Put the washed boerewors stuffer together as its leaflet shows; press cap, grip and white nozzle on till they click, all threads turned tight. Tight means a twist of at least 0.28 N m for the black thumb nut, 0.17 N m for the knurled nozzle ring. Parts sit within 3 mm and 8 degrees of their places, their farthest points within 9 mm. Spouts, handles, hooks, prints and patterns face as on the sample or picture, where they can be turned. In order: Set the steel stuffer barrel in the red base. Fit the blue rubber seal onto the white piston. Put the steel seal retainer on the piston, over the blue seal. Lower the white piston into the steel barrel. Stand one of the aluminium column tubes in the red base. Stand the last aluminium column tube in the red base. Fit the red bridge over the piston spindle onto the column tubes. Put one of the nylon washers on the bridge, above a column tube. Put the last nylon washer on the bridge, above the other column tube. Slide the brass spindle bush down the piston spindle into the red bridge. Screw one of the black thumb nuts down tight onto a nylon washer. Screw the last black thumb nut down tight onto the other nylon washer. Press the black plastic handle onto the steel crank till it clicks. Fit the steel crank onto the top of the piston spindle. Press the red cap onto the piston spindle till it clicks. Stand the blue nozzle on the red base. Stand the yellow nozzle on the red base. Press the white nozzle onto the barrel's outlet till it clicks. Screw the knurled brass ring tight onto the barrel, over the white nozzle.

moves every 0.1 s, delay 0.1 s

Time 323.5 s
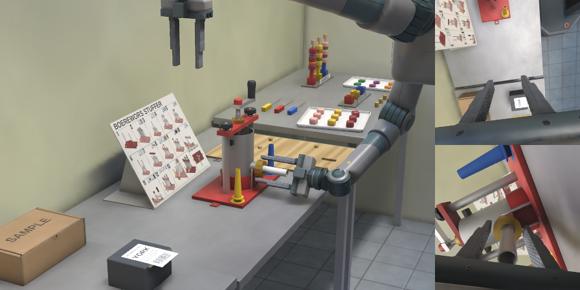C519 R534707787411500546474583451066e649671809 L481605705500600500589500454057e523535631

R499499502549499475500
R500499502559499470500e491497506
R500499501562500468500
R501499501563500468500
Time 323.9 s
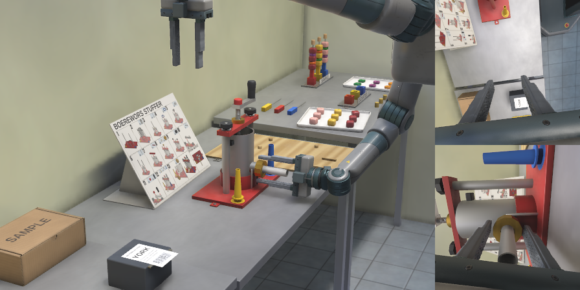C519 R533707787411501545497600493066e648670811 L481605705500600500589500454057e523535631

R501499500563500468500e489497505
R501499500564500468500
R501498501564500468500
R501499501564500467500
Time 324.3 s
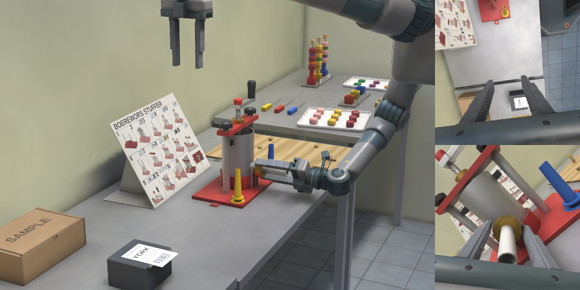C519 R533707787411500546531574559066e645669813 L481605705500600500589500454057e523535631

R501499501564500467500e489496506
R501499500564500467500
R501499500564500468500
R501499500563500468500e487494506
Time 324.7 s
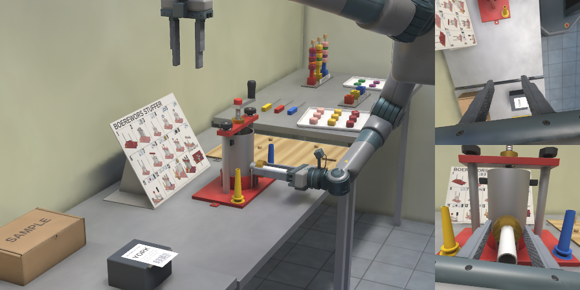C519 R533707788411500546546501589066e642668814 L481605705500600500589500454057e523535631

R501499500563499468500
R501499501563500467500
R501499501564500467500
R501499501564500467500e485494506
